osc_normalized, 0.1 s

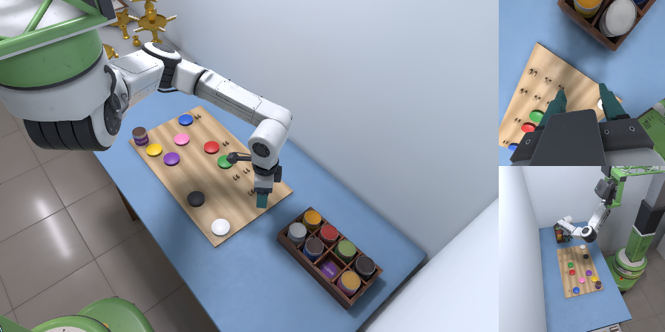R 677 -74 120, 0 0 -100, -69 -72 0, 64. Base. Camera 279 -462 935, 42 47 -78, 77 -64 3

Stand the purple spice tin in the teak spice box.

[-0.042, 0.148, -0.009, 0.000, 0.000, 0.000, -0.36, 0.000, 0.000, 0.000]
